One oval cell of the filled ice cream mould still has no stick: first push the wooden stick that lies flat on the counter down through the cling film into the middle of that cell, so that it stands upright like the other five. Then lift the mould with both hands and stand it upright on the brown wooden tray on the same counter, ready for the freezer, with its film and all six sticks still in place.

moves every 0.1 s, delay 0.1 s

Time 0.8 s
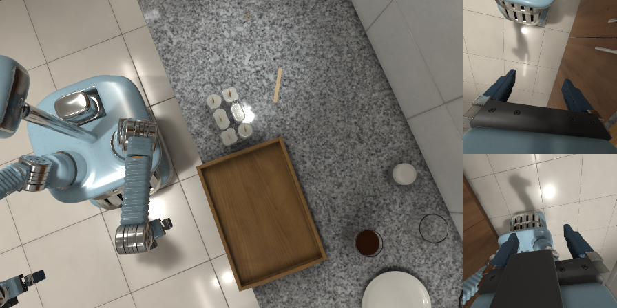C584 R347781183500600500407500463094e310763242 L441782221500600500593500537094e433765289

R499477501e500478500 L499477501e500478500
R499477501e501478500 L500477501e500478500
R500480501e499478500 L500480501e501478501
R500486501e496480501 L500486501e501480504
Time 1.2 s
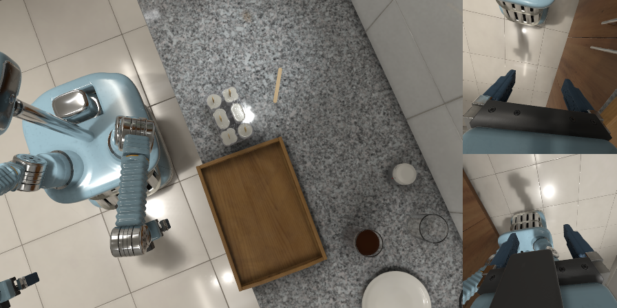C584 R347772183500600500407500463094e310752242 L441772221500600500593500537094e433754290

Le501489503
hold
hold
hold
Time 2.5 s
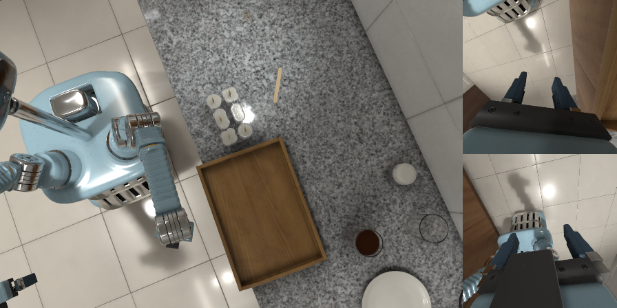C584 R347771183500600500407500463094e309749243 L462769220487597481598509482052e440753293

L519489515482532494500
L512489520481531492500
L503489527481529489500
L496489532481528485500
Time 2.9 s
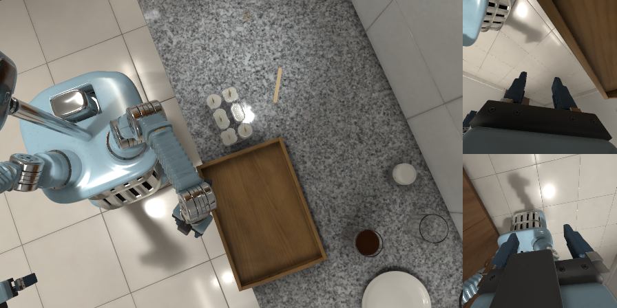C584 R347771183500600500407500463094e309749243 L471765225482591464580493441052e441752302

L488491539482526481500
L483493546483523478500
L481496552485520473500
L483499555488517470500
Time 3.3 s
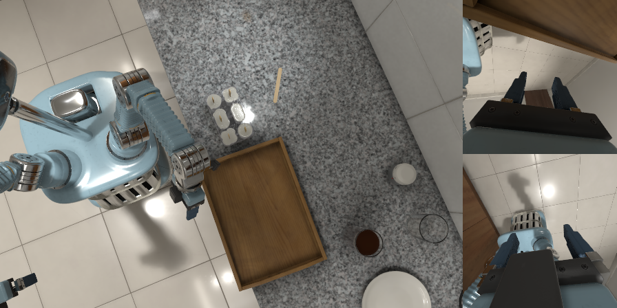C584 R347771183500600500407500463094e309749243 L467762240487584447549459423052e430751325

L488501556493513467500
L494502558497509465500
L501502559501506464500
L507502560505504465500e467532543
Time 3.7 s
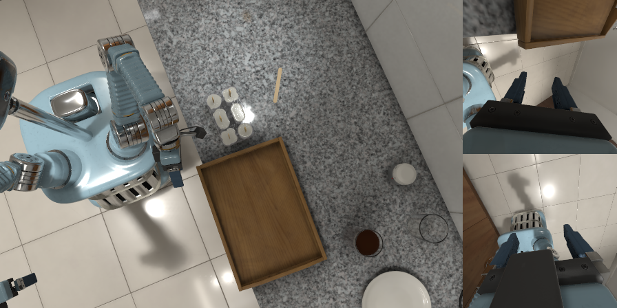C584 R347771183500600500407500463094e309749242 L462763262513577438509436423052e415760354

L513500561509503465500e469531535
L517499562513501465500
L520497562516499466500
L521495563518497468500
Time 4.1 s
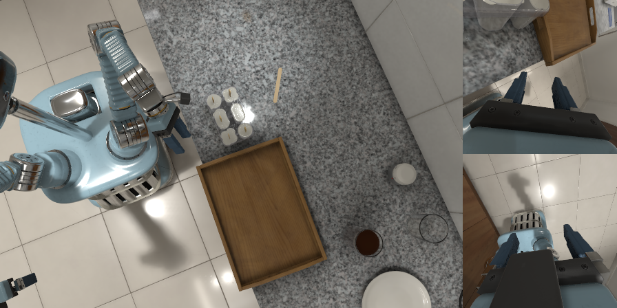C584 R347771183500600500407500463094e309749242 L467764287546568444475449418052e403774369

L519494559519496473500
L517493555519496476500
L514493545517496481500
L511493535513496486500
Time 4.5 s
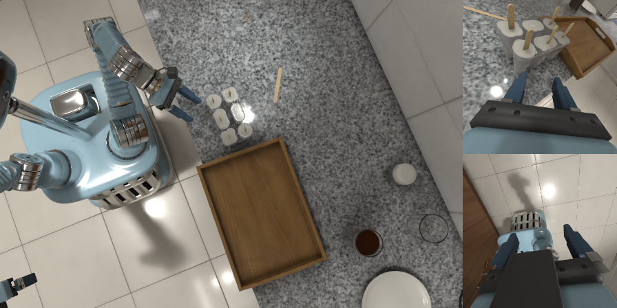C584 R347771183500600500407500463094e309749242 L475763310573556462464484408052e395785377

L506495520508497492500
hold
hold
L500499500
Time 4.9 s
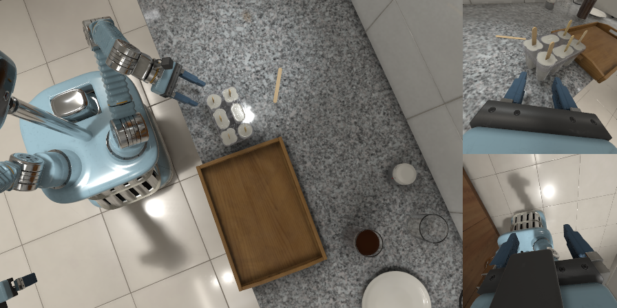C584 R347771183500600500407500463094e309749242 L478761320582550471466500406052e393789379

hold
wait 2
L500497500
hold
hold
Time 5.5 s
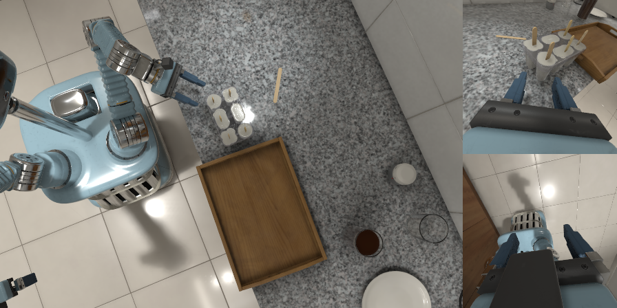C584 R347771183500600500407500463094e309749243 L478761320582550471467500406052e393788379

hold
L503501498e498499499
L507504496
L512507494
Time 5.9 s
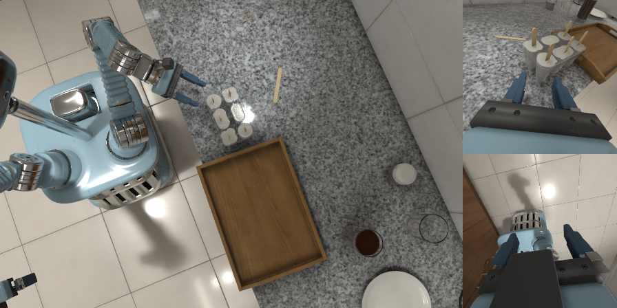C584 R347771183500600500407500463094e309749243 L479761319582550471466500406052e393788379

L514508493
L514509492
L514509492
L512507493
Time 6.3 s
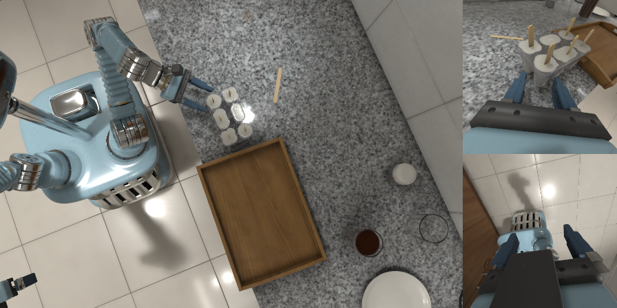C584 R347771183500600500407500463094e309749242 L484765316582550471467500406052e395787378

L510506494
L508504495
L507503497
hold
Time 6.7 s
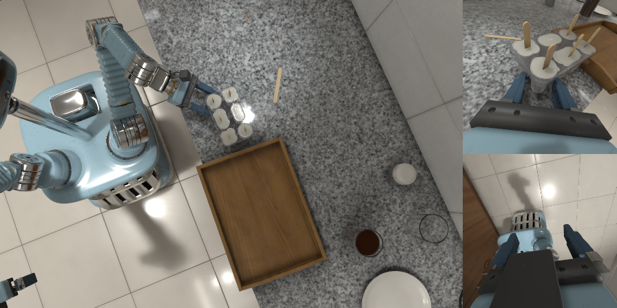C584 R347771183500600500407500463094e309749242 L489768314582550471467500406052e397786378

hold
L499499500
L499499500500501500482
hold
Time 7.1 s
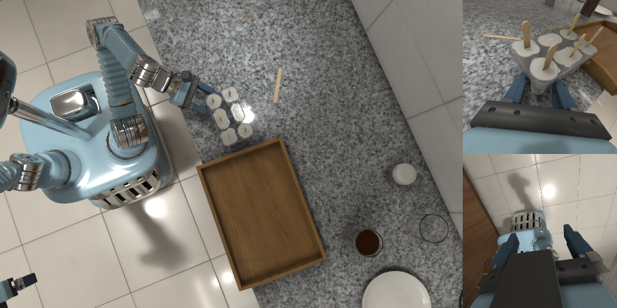C584 R347771183500600500407500463094e309749242 L489769314582550471466500406050e397786378

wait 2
L499498501
L498498502500500500494
L496498505
L493498509
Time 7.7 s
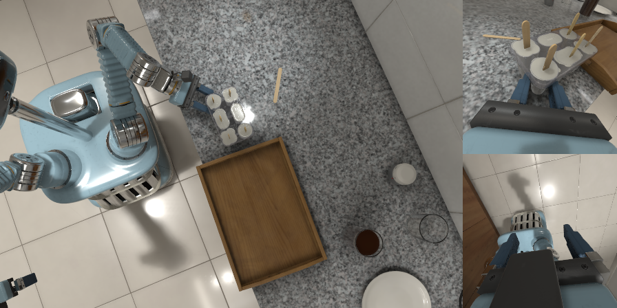C584 R347771183500600500407500463094e309749242 L489769314581550470466500406039e398786378

L490498513
L488498515
L486498517
L484499520
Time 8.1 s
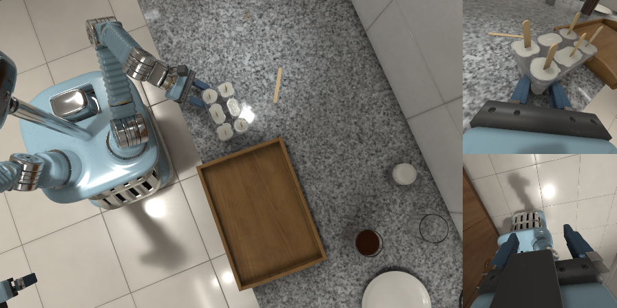C584 R347771183500600500407500463094e309749242 L486769318581550470465500406039e395790380

L483499521
L483499522
L483499522
L483499522
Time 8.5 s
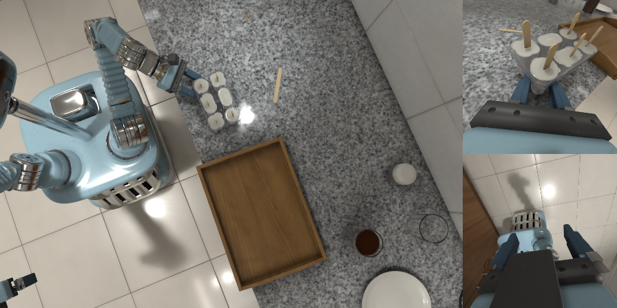C584 R347771183500600500407500463094e309749242 L478769327581550470466500406039e390797383

L484499521
L486499519
L488499516
L489499513
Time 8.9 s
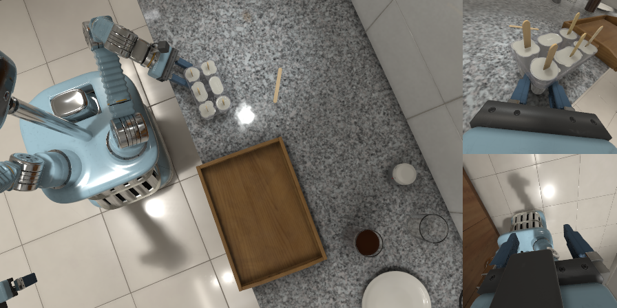C584 R347771183500600500407500463094e309749242 L473769334581550470466500406039e388801384

L492499510
L494499508e500506502
L497499505500499500513e504505503
Le503503502
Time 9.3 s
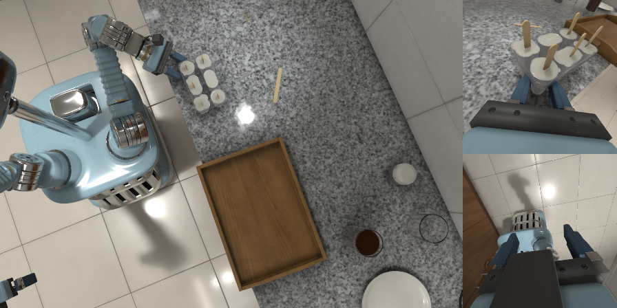C584 R347771183500600500407500463094e309749242 L469769339581550470466500406039e386804385

hold
hold
hold
hold
L490492503e508503503
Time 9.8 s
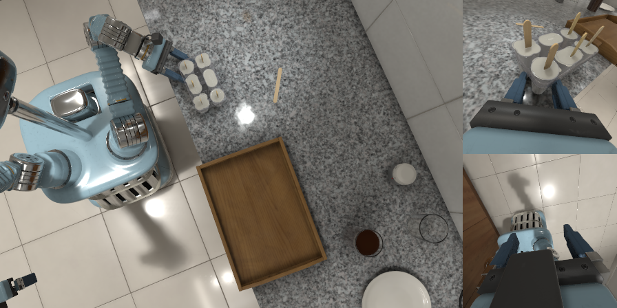C584 R347770183500600500407500463094e309749242 L469769339581550471466500406052e387805385

L479485507e515505505
L469480511e513501503
L468478514499500500500e501496499
L478477521499498500500
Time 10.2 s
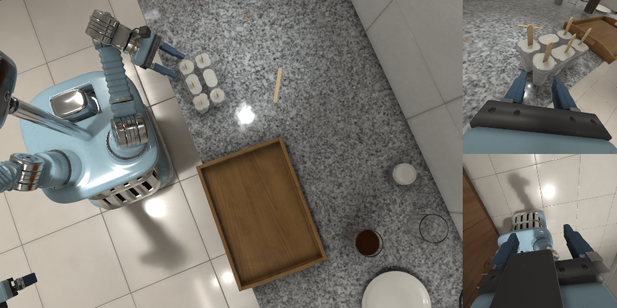C584 R347770183500600500407500463094e309749242 L460763342582550471466500406052e391806386

L493478529497496501500
L511480533494490504500
L525483533491484506474
L537483534489479508500
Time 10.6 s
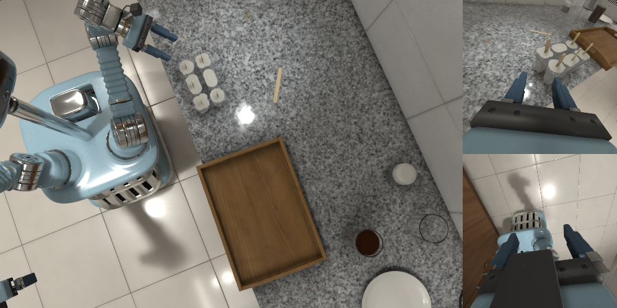C584 R347770183500600500407500463094e309749242 L459755354582551475475493403052e390801384

L544483536488476510500
L551486529489473513500
L555492518490471515500
L557499503493471517500
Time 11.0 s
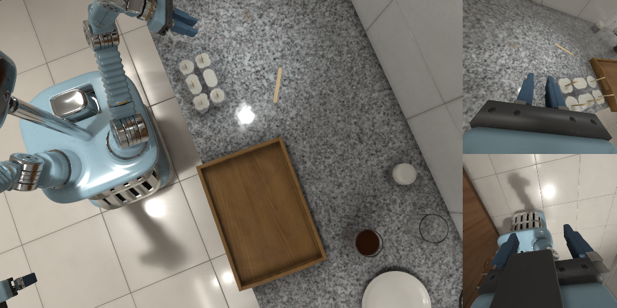C584 R347770183500600500407500463094e309749243 L478750366578562492509476403026e394787378

L555505492495471518500
L551508481499472517500
L548511473501473516500
L544512467503474514500
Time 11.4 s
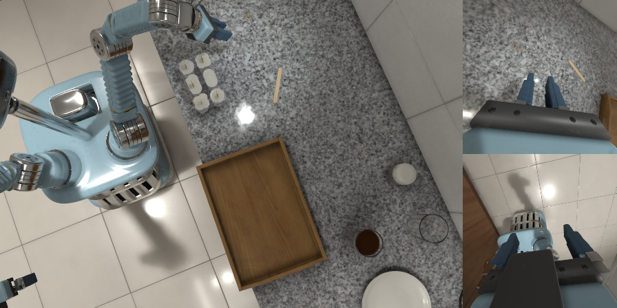C584 R347771183500600500407500463094e309749243 L499752362559579515550478416026e409767363

L541512463505475513500
L538512460507475511500
L535512458509476508500
L532512457511476505500
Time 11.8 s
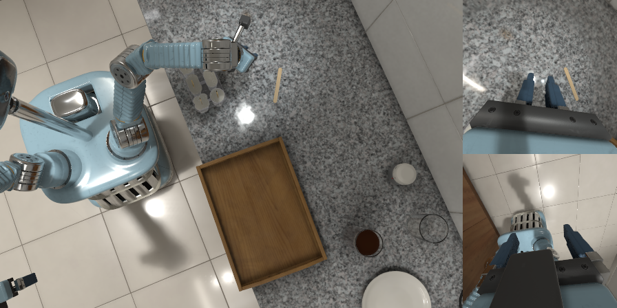C584 R347771183500600500407500463094e309749243 L516758347535586537578495438026e429755339

L530512456512475502500
L527512459513476498500
L522512465513479495500
L515511474511483494500
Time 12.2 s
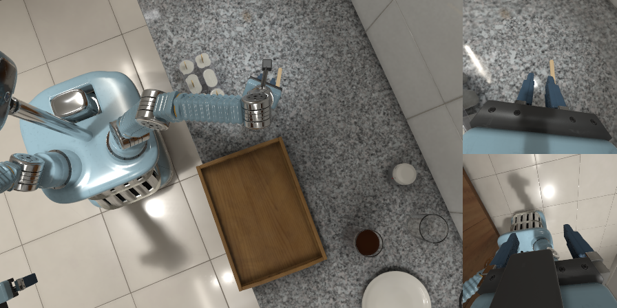C584 R348771183500600500407500463094e309749243 L528764330517578560594504467026e446755307

L510509480508486493500
L505504490505492495500
L501500497
hold
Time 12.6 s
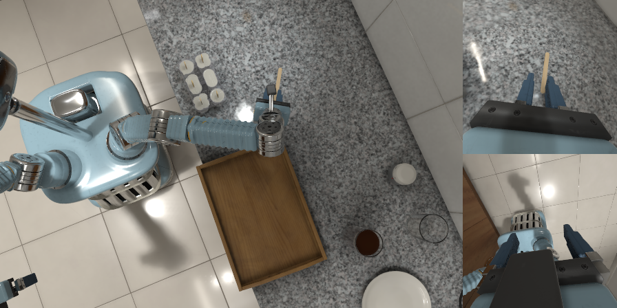C584 R347771183500600500407500463094e309749243 L532767323512570570599500484026e453759295

hold
L499498500
L500499500
L501501500
L502503500
L502503500
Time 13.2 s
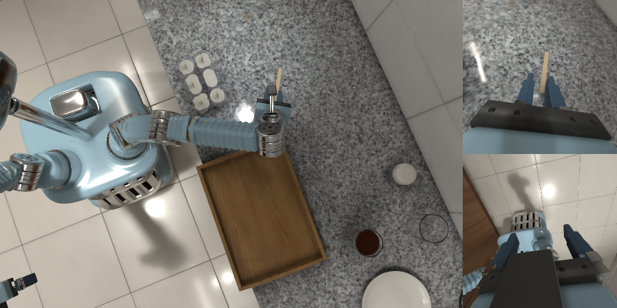C584 R347771183500600500407500463094e309749243 L532768323512571570599500483026e454760295

L502503499
L502503499499500500500
L503503500
L503503500
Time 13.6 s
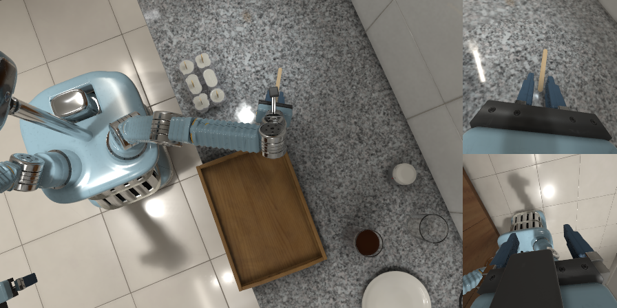C584 R347771183500600500407500463094e309749243 L534770323512571569599500483026e454760294

L503503499
L502503499
L501502500
L499502501
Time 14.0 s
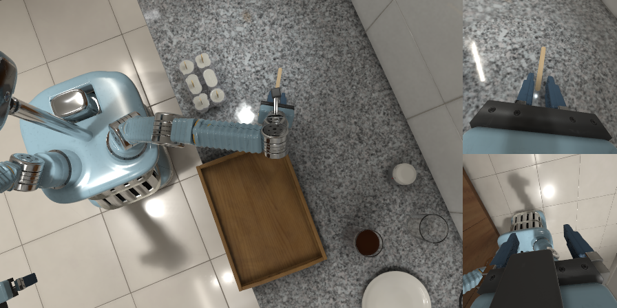C584 R347771183500600500407500463094e309749243 L535772322512571569599500483026e455761294

L498502501
L498503500
L499503500
L499502500
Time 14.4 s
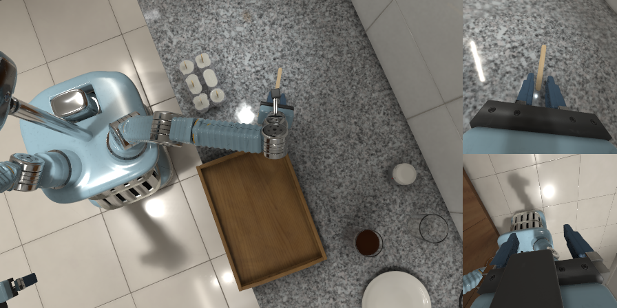C584 R347771183500600500407500463094e309749243 L535774322512571569599500483026e454760294

L499498501
hold
hold
hold
hold
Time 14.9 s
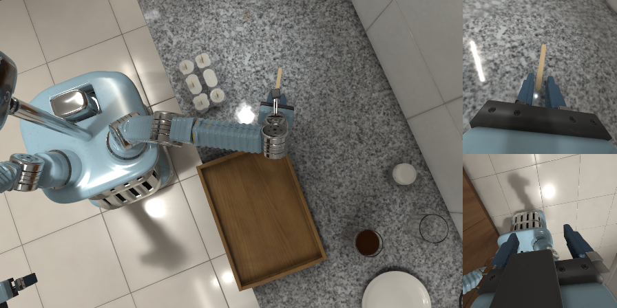C584 R347771183500600500407500463094e309749243 L535774322512571569599500483026e454760294

hold
L499498500500500500474
hold
hold
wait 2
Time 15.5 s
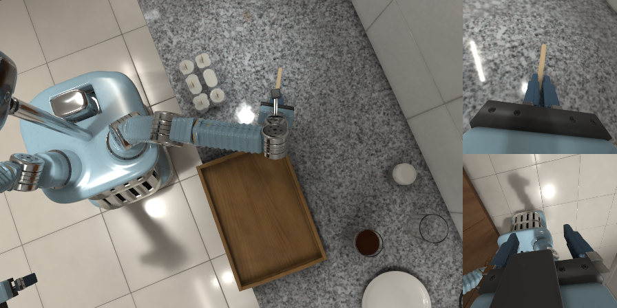C584 R347771183500600500407500463094e309749243 L535774322512571569599500483010e455760294

L498494503
L497488505
L496483506
L496483506
L498488504
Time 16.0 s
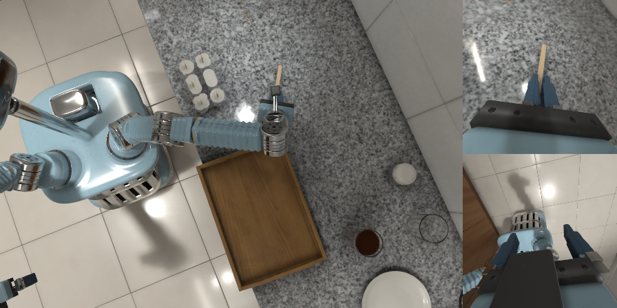C584 R347771183500600500407500463094e309749243 L534770324512571569599500483010e455761295

hold
L499497501
hold
hold
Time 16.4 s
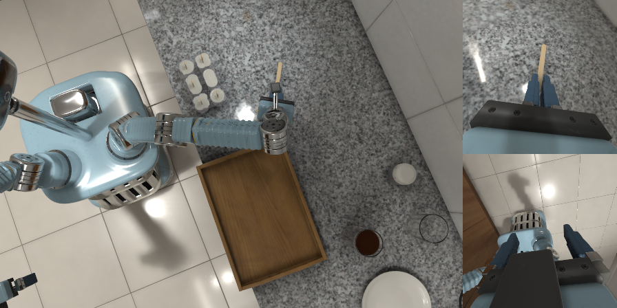C584 R347771183500600500407500463094e309749243 L534768324512571569599500483010e457762294

hold
hold
L498498501
hold
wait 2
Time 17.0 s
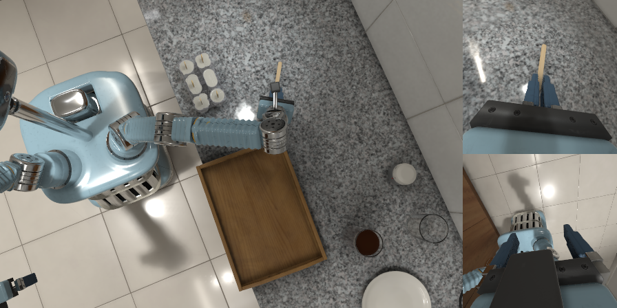C584 R347771183500600500407500463094e309749243 L534767325512571569599500483010e457762294

L496494503495496495500
L492490506490491489500
L488486509485486484500
L485484509481483482500
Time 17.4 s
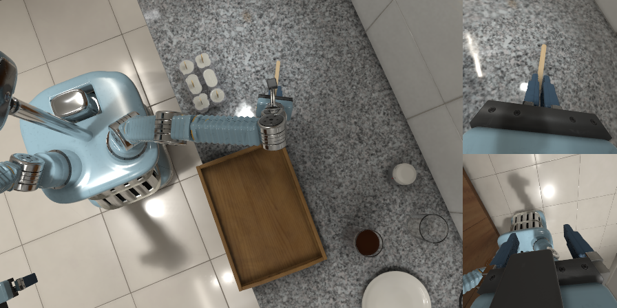C584 R348771183500600500407500463094e309749243 L533766326513574565599492489010e456761296

L482482508479481481500
L480480508477480481500
L478479507477480482500
L476478507476480483500
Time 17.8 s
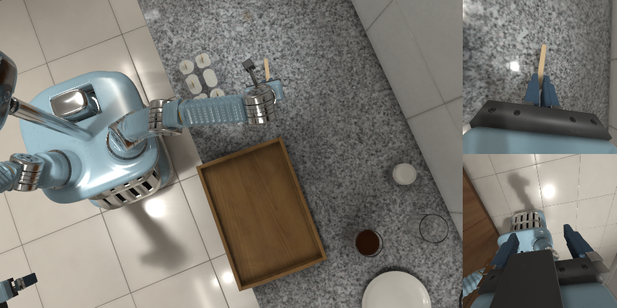C584 R347771183500600500407500463094e309749243 L527759329520586547593468520010e452758304

L474476506476481483500
L473473507476480482500
L473472506477480482500
L472470506478480482500
